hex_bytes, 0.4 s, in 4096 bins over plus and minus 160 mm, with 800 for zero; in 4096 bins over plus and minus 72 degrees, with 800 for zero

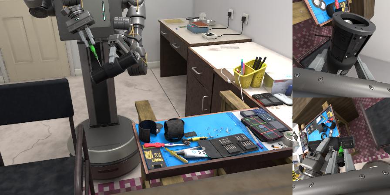R -245 290 1077, 40 82 -42, -91 40 -9, 16. L -138 377 1040, -11 65 -75, -36 -73 -58, 69. Camera 611, -1 46 89, 100 3 0

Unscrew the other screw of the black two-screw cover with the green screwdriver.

7FD7F17FF80B7FD690FFF8008008008008008008AD
